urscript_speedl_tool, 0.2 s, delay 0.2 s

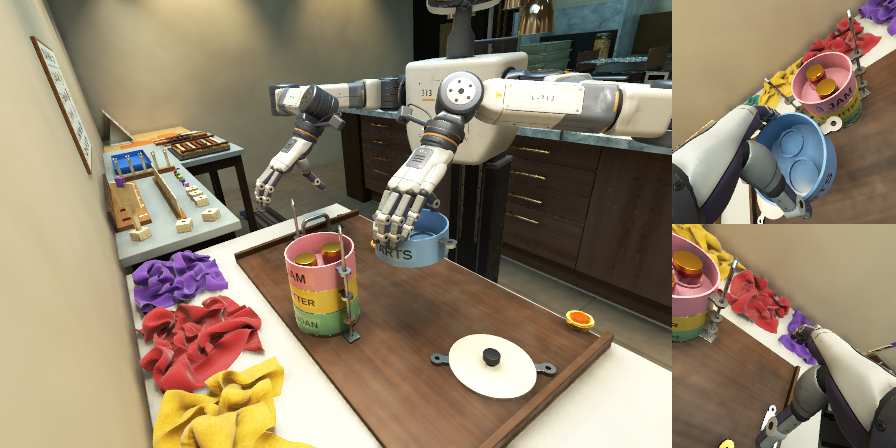R -130 303 790, 0 100 1, -83 0 -55, 96, tips 15 -30 112, 21 123 113, 4 123 114, -12 124 110, -29 119 91. L 98 286 556, 0 100 0, 79 0 61, 96, tips 15 23 118, 21 -116 119, 4 -115 121, -12 -111 120, -28 -106 101. Base. Camera 488, -4 43 90, 99 10 0

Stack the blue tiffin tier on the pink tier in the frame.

speedl(in_tool([0.000, 0.000, 0.000, 0.00, 0.00, 0.00]), a=5) # right
rq_move(0) # right
set_thumb([0.000, 0.000, 0.000]) # right
set_index([0.000, 0.000, 0.000]) # right
set_middle([0.000, 0.000, 0.000]) # right
set_ring([0.000, 0.000, 0.000]) # right
set_little([0.000, 0.000, 0.000]) # right
speedl(in_tool([0.078, -0.098, -0.193, 0.00, 0.01, 0.06]), a=5) # left
rq_move(0) # left
set_thumb([0.000, 0.000, 0.000]) # left
set_index([0.000, 0.000, 0.000]) # left
set_middle([0.000, 0.000, 0.000]) # left
set_ring([0.000, 0.000, 0.000]) # left
set_little([0.000, 0.000, 0.000]) # left
set_base([0.000, 0.000, 0.00])
